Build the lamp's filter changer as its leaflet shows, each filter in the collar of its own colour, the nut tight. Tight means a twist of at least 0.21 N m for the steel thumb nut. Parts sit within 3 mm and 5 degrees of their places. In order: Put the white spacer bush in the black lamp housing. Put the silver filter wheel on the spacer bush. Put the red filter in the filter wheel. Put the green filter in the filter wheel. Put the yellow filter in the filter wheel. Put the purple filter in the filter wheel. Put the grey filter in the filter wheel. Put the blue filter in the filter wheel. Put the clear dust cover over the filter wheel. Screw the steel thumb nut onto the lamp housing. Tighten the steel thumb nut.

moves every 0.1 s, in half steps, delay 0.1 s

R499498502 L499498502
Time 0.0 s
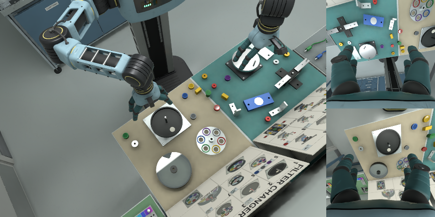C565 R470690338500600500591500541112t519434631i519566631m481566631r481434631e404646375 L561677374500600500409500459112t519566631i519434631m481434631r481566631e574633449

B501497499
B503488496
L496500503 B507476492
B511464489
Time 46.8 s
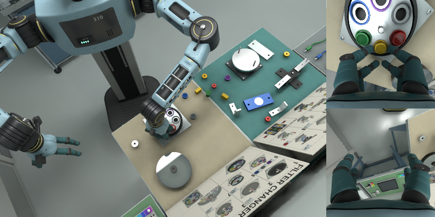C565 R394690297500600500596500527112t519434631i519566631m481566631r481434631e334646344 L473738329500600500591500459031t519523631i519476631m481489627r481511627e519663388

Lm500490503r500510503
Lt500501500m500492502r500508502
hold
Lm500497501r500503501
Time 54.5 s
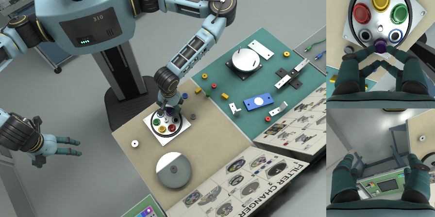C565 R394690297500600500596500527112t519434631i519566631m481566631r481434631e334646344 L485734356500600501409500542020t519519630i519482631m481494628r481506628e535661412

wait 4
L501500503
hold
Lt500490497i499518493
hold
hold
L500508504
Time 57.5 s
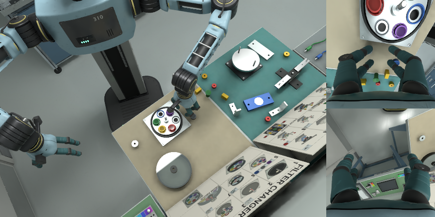C565 R394690297500600500596500527112t519434631i519566631m481566631r481434631e334646344 L502733353499600500432499573033t519524631i519476631m481476631r481524631e538661419

L545520489498542499500
L525516494498528499500
hold
L502504501
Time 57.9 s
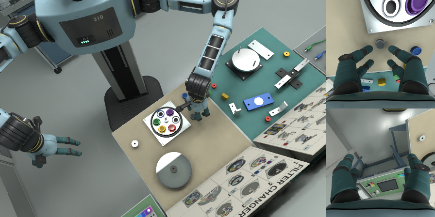C565 R394690297500600500596500527112t519434631i519566631m481566631r481434631e334646344 L512736351500600500454500589033t519524631i519476631m481476631r481524631e538663421

hold
hold
hold
L498512504
L498526504e498502490
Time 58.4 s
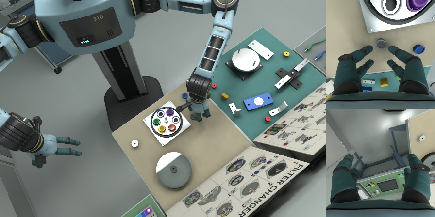C565 R394690297500600500596500527112t519434631i519566631m481566631r481434631e334646344 L513737350500600500456500590033t519524631i519476631m481476631r481524631e538663420

L498534504e499502488
L499530502t500496500i500505500m500505500r500495500
L499522502
L499514502t500496500i500505500
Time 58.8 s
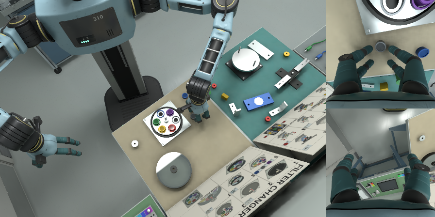C565 R394690297500600500596500527112t519434631i519566631m481566631r481434631e334646344 L513742351500600500456500590029t519522631i519477631m481478631r481522631e537664419

L498508504t500496500i500505500m500505500r500495500
Lt500496500i500505500m500504500r500496500
Lt500499500i500503499m500502500r500498500
L499500502t500496499i500509497m500507498r500493498
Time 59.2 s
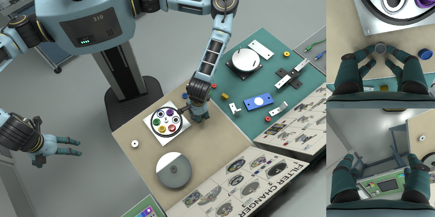C565 R394690297500600500596500527112t519434631i519566631m481566631r481434631e334646344 L513744351500600500456500590023t519519631i519480632m481482631r481518631e537664419

Lt500492497i500516494m500512495r500488495
Lt500490496i500517493m500514494r500487494
L497488501t500488496i500518493m500512495r500489495
L494468499500504500500m500506498r500494498
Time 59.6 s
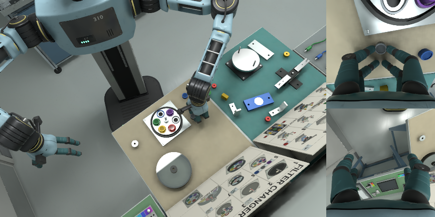C565 R394690297500600500596500527112t519434631i519566631m481566631r481434631e334646344 L513744351500600500456500590021t519518631i519482631m481492627r481508627e537664419

L477450493500512500500
L450442485500526500500
L426448478500538500500
L414464472500544500500
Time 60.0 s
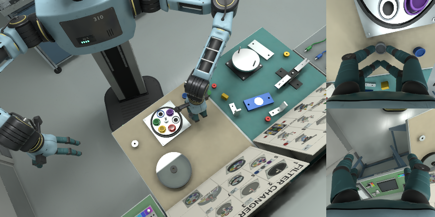C565 R395690297500600500596500527112t519434631i519566631m481566631r481434631e334646344 L509738350500600500462500592020t519518631i519482631m481494627r481506627e537662418

L421482475500542500500
L441498480500534500500
L463504489500524500500
hold
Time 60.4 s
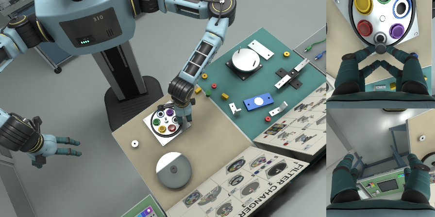C565 R394690297500600500596500527112t519434631i519566631m481566631r481434631e334646344 L496734345500600500487500599020t519518631i519482631m481494627r481506627e533661409

hold
hold
hold
L499508502
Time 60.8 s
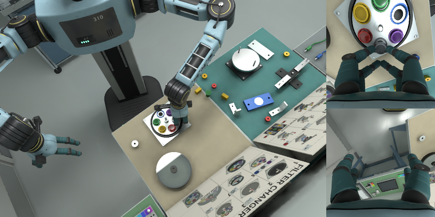C565 R394690297500600500596500527112t519434631i519566631m481566631r481434631e334646344 L494734345500600500490500600020t519518631i519482631m481494627r481506627e533661408

L499518502
L499522502
L499518502t500492497i500513495m500504498r500496498
L499510502t500497500i500505499m500501500r500499500
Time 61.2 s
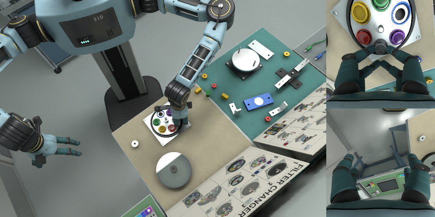C565 R394690297500600500596500527112t519434631i519566631m481566631r481434631e334646344 L494737344500600500490500600020t519518631i519482631m481494627r481506627e533662408

Lt500501500i500499500m500499500r500501500
L499502502t500503500i500497500m500497500r500503500
Lt500505500i500495500m500495500r500505500
Lt500506500i500494500m500488502r500512502
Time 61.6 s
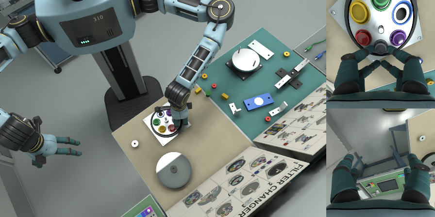C565 R394690297500600500596500527112t519434631i519566631m481566631r481434631e334646344 L494738344500600500490500600027t519521631i519479631m481491627r481509627e533663407

Lt500504500i500497500m500487503r500513503
Lt500501500m500489503r500511503
Lt500499500m500493502r500507502
Lm500496501r500504501
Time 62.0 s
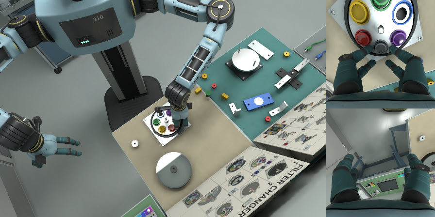C565 R394690297500600500596500527112t519434631i519566631m481566631r481434631e334646344 L494738344500600500490500600033t519525631i519476631m481479631r481521630e533663408

hold
Lm500498500r500502500
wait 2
L500482509500494500500
L503468517500484500500
L504464529500462500500e510480525
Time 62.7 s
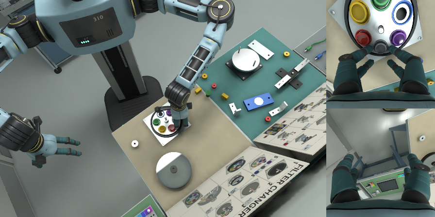C565 R394690297500600500596500527112t519434631i519566631m481566631r481434631e334646344 L494738345500600500490500599032t519524631i519476631m481476631r481524631e533662408

L506474538500442500500
L508484548500424500500
L508490553500416500500
L508494557502414501500
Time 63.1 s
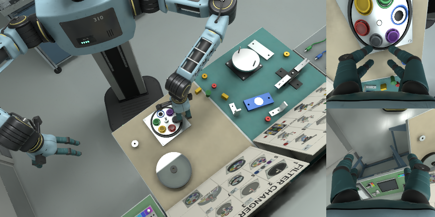C565 R394690297500600500596500527112t519434631i519566631m481566631r481434631e334646344 L496733351500600500456501590032t519524631i519476631m481476631r481524631e536660416

L506498561502414501500
L506502561502412501500
L504504560500412500500
L503506557500412500500
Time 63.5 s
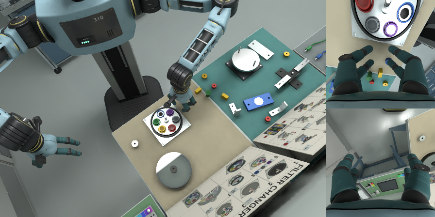C565 R394690297500600500596500527112t519434631i519566631m481566631r481434631e334646344 L497732361500600500418500557032t519524631i519476631m481476631r481524631e539662425

L503508555500414500500
L502510552502414501500e504506542
L501510549502412501500e503504539
L500510547502412501500e501502534
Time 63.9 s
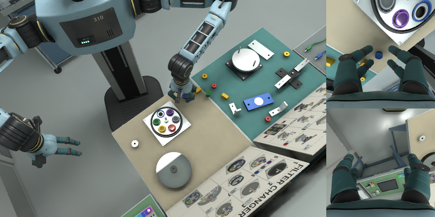C565 R394690297500600500596500527112t519434631i519566631m481566631r481434631e334646344 L498734369500600499401500516032t519524631i519476631m481476631r481524631e540663431

L500512542503414499500
L499512535503420499500
L499510526500428500500
L497508516500444500500
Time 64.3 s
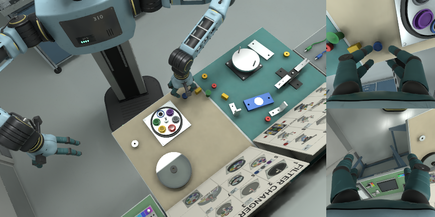C565 R394690297500600500596500527112t519434631i519566631m481566631r481434631e334645344 L498736376500600500408500461032t519524631i519476631m481476631r481524631e540664438

L496506509500462500500
L498502504500478500500
L499500502
hold
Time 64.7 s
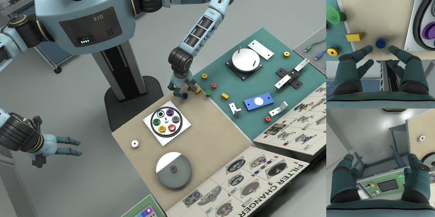C565 R394690297500600500596500527112t519434631i519566631m481566631r481434631e334645344 L498737378500600500419500442032t519524631i519476631m481476631r481524631e540664439

hold
L497514501
L497526501
L497534501
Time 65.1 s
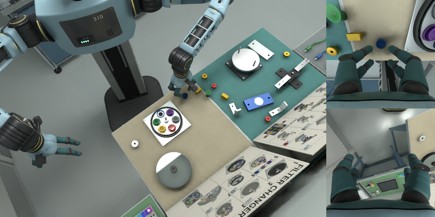C565 R394690297500600500596500527112t519434631i519566631m481566631r481434631e334645344 L498737378500600500419500441032t519524631i519476631m481476631r481524631e540664439

L499530502t500495500i500505500m500504500r500496500
L499524502
L499516502i500505500m500504500r500496500
Lt500495500i500505500m500504500r500496500
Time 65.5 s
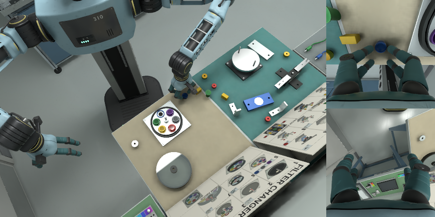C565 R394690297500600500596500527112t519434631i519566631m481566631r481434631e334645344 L498743378500600500419500441025t519520631i519479631m481479631r481521631e540666437

Lt500500501i500501500m500504500r500496500
Lt500501500m500504500r500496500
Lt500497499i500506498m500503499r500497499
Lt500492497i500512496m500508497r500492497
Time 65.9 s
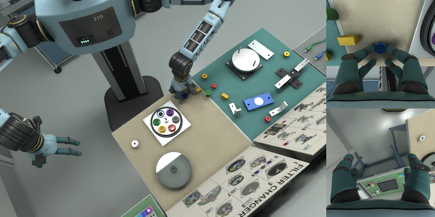C565 R394690297500600500596500527112t519434631i519566631m481566631r481434631e334645344 L498744378500600500419500441024t519520632i519480632m481482631r481518631e540666437

Lt500488496i500518494m500513495r500487495
L496488500i500517494m500512495r500488495
L491468496t500488496i500518494m500509497r500491497
L474450481
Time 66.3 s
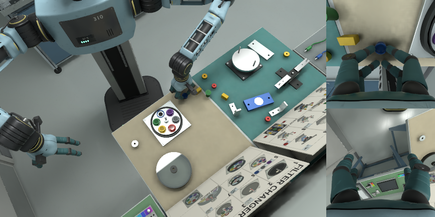C565 R394690297500600500596500527112t519434631i519566631m481566631r481434631e334645344 L498744378500600500419500441021t519518631i519482631m481493627r481507627e540666437

L450442460r500497499
Re503502499 L426448438501502498500e487476389
L407460422e476472362
L400476416
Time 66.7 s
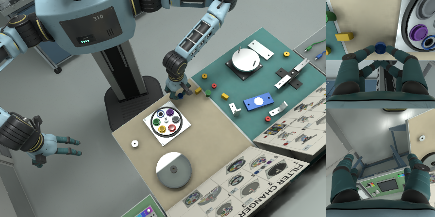C565 R395690298500600500596500527112t519434631i519566631m481566631r481434631e334646344 L491735372500600500419500441020t519518631i519481631m481494627r481507627e540664429

L404488423
L421500438499500502500
L441508456
L466510475
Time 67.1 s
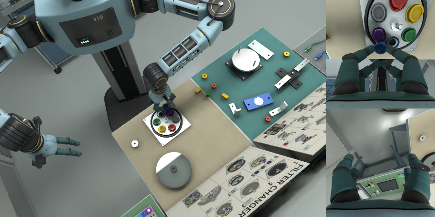C565 R394690297500600500596500527112t519434631i519566631m481566631r481434631e334645344 L475732359501600501419501442020t519518631i519481631m481494627r481507627e532661406

L483508490
L495504497
hold
hold
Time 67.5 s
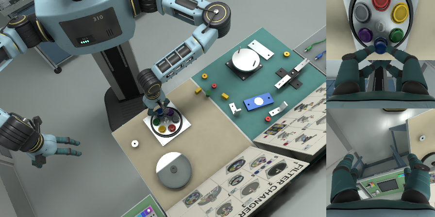C565 R394690297500600500596500527112t519434631i519566631m481566631r481434631e334645344 L471734355500600500419500442020t519518631i519481631m481494627r481507627e529662401

hold
L499510502
L500518500
L500522500
L502518501t500492497i500514495m500502499
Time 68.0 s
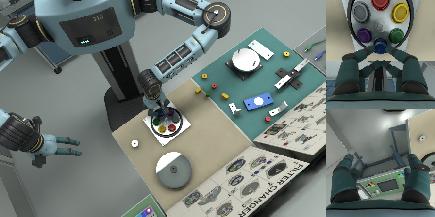C565 R394690297500600500596500527112t519434631i519566631m481566631r481434631e334645344 L471735355500600500419500442020t519518631i519481631m481494627r481507627e529662401

Lt500497500i500505499m500501500r500499500
L499506502t500501500i500499500m500499500r500501500
Lt500503500i500497500m500497500r500503500
Lt500505499i500495499m500495500r500505500
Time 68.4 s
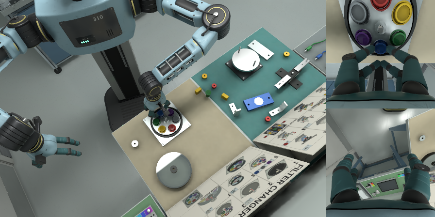C565 R394690297500600500596500527112t519434631i519566631m481566631r481434631e334645344 L471738355500600500419500442023t519519631i519480632m481493628r481508627e529663401

Lt500507500i500494499m500488502r500511502
Lt500504500i500496500m500487503r500512503
Lt500501500i500499500m500489503r500511503
Lt500499500m500493502r500508502
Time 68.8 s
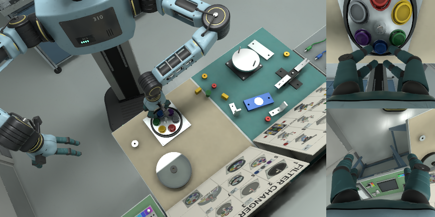C565 R394690297500600500596500527112t519434631i519566631m481566631r481434631e334645344 L471738355500600500419500442034t519525631i519475631m481484629r481516629e529663400

Lm500496501
hold
Lm500498500
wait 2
L500478500t500503500i500498500m500497500r500503500
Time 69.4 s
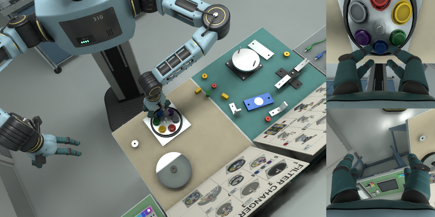C565 R394690297500600500596500527112t519434631i519566631m481566631r481434631e334645344 L471738355500600500419500442033t519524631i519475631m481476631r481523631e529663400

L502456496500496500500
L504434478501480503500t500502500
L505426458505460504500
L507434430507440508500e480474473
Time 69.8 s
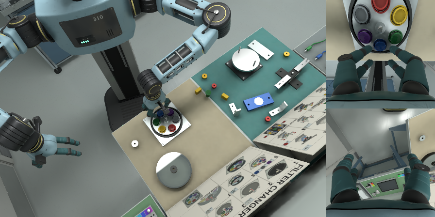C565 R394690297500600500596500527112t519434631i519566631m481566631r481434631e334645344 L471731353499600500422500437037t519527631i519474631m481474631r481526631e529660401

L510448414510426511500
L515466401509418513500
L518478393506416514500
L522490391505416513500
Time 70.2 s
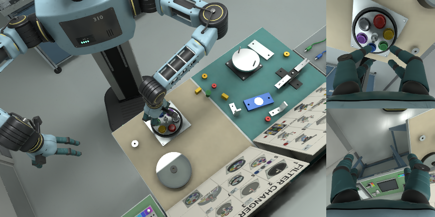C565 R394690297500600500596500527112t519434631i519566631m481566631r481434631e334646344 L472723340493600504450500414037t519526631i519474631m481474631r481526631e525658396

L523498389502416514500
L525506388500416513500
L527510389496414513500
L529516390494414513500
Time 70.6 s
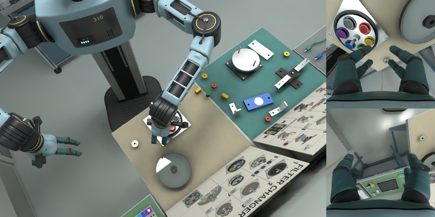C565 R394690297500600500596500527112t519434631i519566631m481566631r481434631e334646344 L475722321483598502496501400037t519526631i519474631m481474631r481526631e519660389

L530518392492414512500
L529522399491416514500
L528524405489416513500
L525524421489422510500
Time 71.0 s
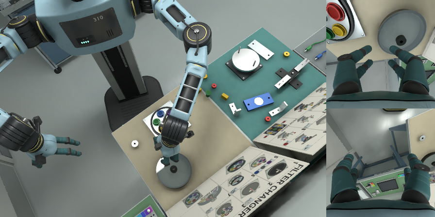C565 R394690297500600500596500527112t519434631i519566631m481566631r481434631e334646344 L480724302477597490544501410037t519526631i519473631m481474631r481526631e511664382

L521520437488430507500
L516516461489446504500
L512510479492460503500
L505506494
